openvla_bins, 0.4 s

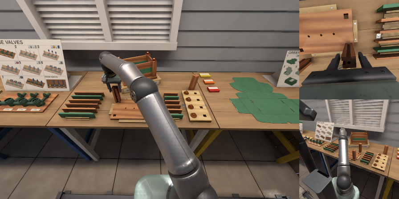R -235 -63 766, 0 71 70, -100 -1 1, 58. Base. Camera 1446, 0 -71 -71

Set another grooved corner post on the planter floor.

137 101 101 128 128 128 134 128 128 128
